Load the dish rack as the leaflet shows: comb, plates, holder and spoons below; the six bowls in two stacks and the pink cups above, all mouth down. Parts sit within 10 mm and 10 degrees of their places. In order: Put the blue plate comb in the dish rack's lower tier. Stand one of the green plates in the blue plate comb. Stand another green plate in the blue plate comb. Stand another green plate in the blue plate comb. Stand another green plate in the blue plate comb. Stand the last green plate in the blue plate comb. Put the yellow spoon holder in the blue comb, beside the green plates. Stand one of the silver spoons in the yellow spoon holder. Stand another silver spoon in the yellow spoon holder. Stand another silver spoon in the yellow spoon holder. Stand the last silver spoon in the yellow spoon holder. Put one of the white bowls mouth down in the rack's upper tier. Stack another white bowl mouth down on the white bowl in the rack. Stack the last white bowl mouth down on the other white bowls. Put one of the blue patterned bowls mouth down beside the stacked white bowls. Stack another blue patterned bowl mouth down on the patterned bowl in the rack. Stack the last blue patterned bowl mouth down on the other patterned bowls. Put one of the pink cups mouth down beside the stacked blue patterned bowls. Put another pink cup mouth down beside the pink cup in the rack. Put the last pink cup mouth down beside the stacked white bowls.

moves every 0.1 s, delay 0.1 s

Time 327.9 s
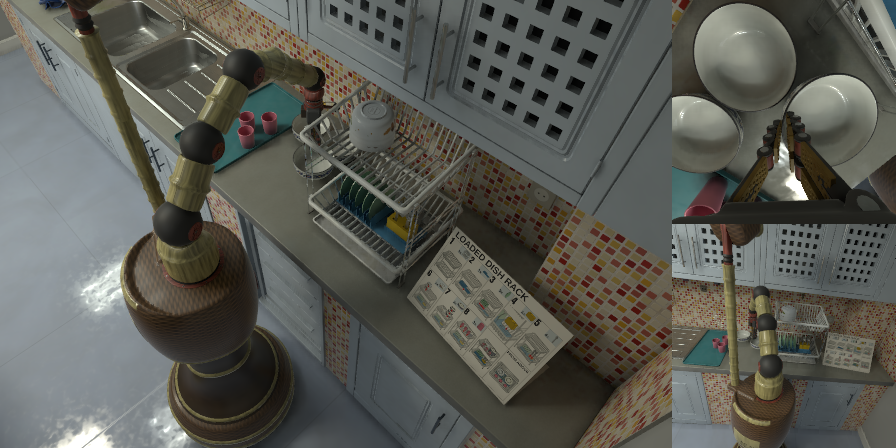C552 R478828604500600492499492400007e436699533

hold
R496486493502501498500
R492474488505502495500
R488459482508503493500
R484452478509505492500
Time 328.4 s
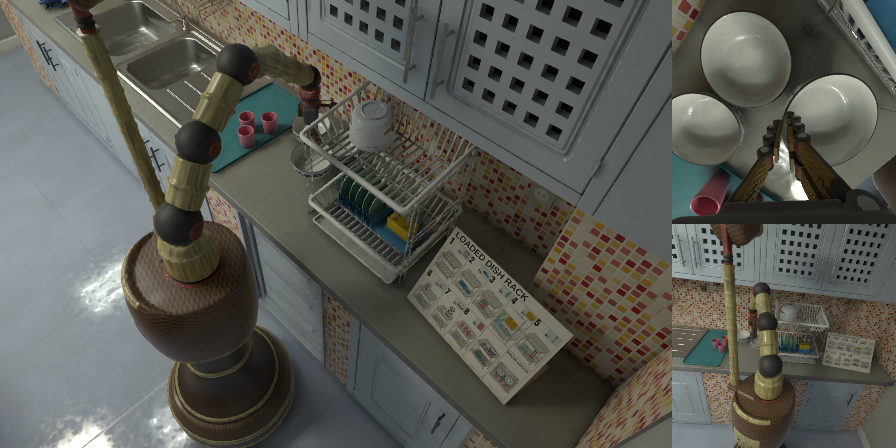C552 R476821602505600498497498400007e433693529

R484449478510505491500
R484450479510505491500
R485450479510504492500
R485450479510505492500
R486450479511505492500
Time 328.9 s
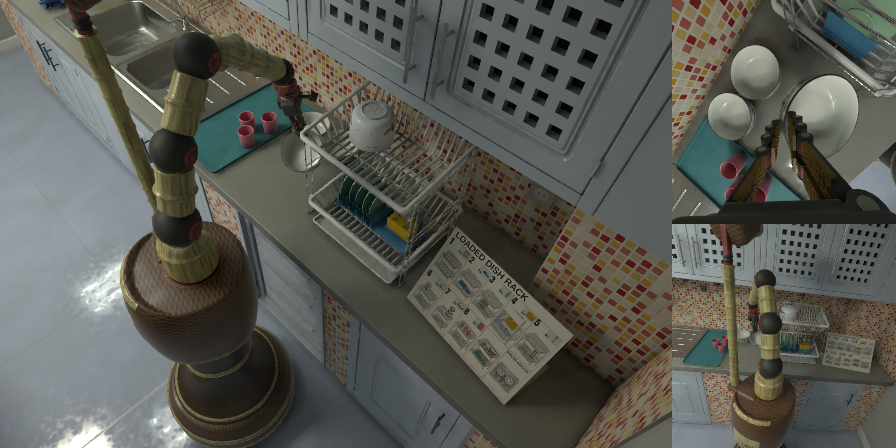C552 R468796590521596518489521403013e417670505

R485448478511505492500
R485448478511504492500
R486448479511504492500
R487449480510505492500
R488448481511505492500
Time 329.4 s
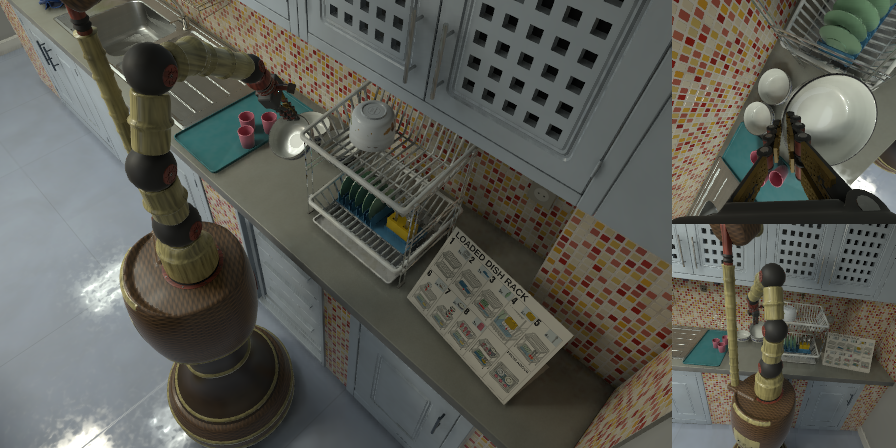C552 R461770579537586536486543411007e400657475

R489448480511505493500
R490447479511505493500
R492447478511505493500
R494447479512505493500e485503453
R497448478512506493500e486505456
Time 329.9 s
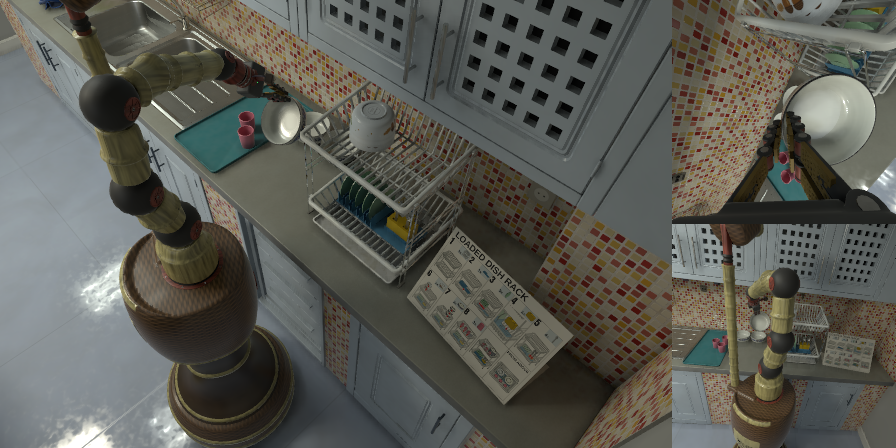C552 R456743568552570549486563424007e388656446

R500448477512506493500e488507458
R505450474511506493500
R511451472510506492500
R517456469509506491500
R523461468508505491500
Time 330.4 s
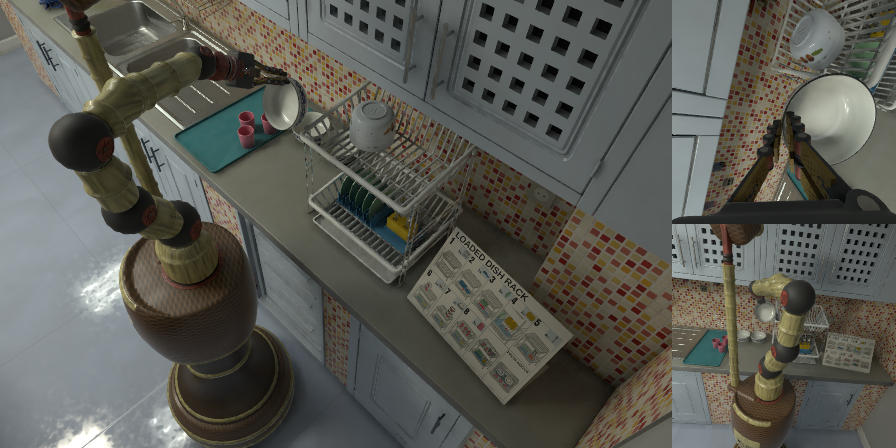C552 R459718555565552555488579440007e380661423

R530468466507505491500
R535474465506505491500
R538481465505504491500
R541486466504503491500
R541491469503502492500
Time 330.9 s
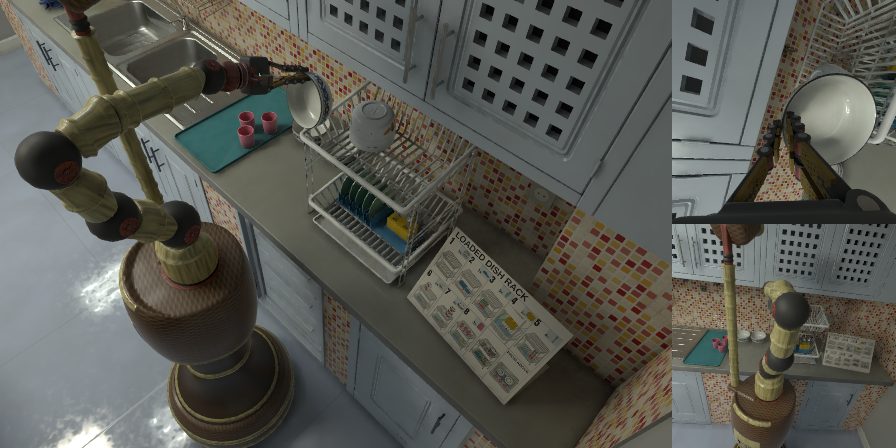C552 R477704538576534556497587451007e365666417

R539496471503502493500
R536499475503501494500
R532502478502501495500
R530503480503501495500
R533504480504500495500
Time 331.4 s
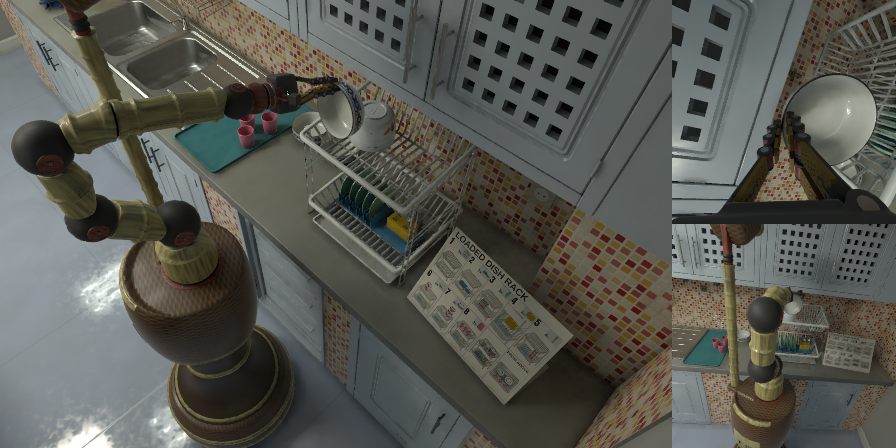C552 R496704526579522557507589456007e354673432

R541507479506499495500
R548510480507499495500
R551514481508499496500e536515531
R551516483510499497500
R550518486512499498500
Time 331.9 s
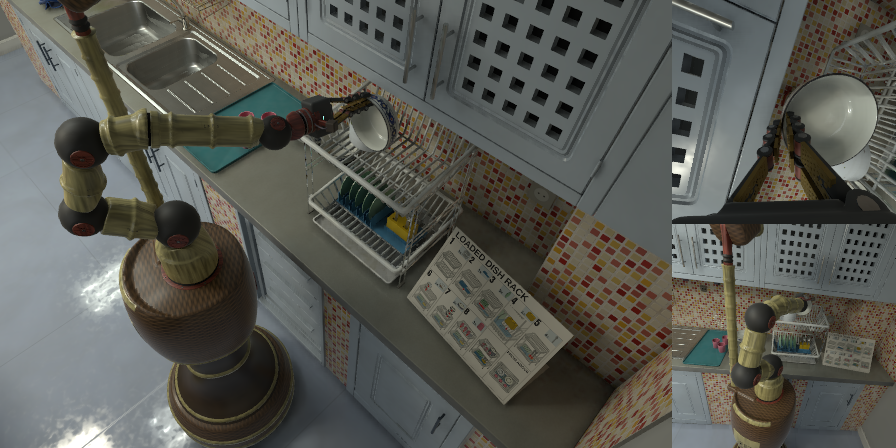C552 R516708518579511561514593465007e363685449

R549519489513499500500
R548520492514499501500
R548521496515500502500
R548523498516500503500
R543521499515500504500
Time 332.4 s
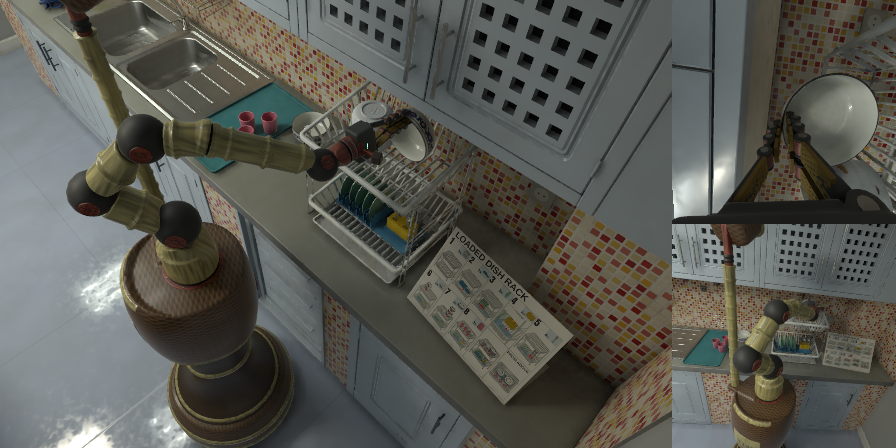C552 R546720514577496564512599491007e392689456

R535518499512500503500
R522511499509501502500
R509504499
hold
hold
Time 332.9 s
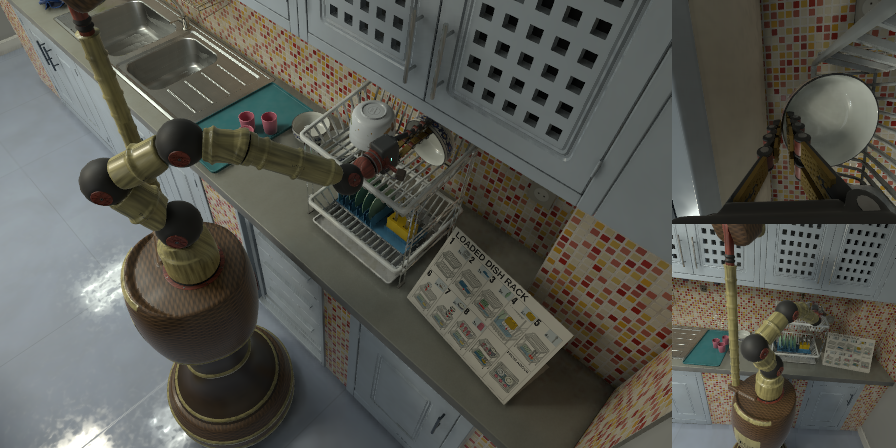C552 R559727515577490563508599506007e410694459

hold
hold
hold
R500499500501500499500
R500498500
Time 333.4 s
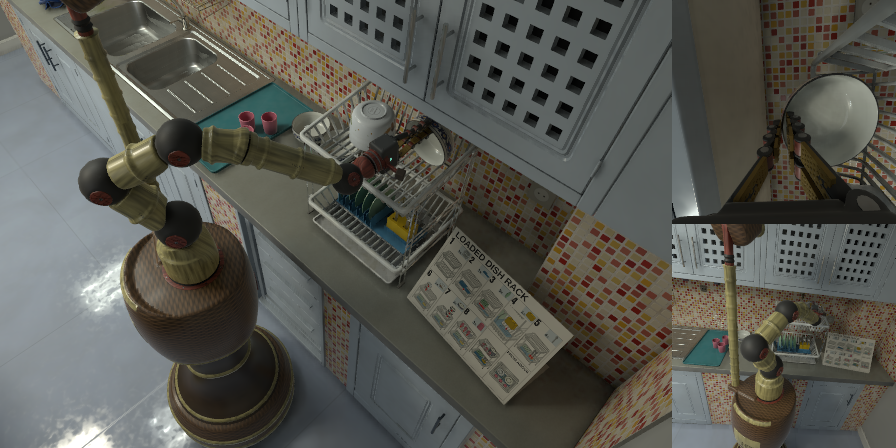C552 R559727515577490563508600506007e410694459

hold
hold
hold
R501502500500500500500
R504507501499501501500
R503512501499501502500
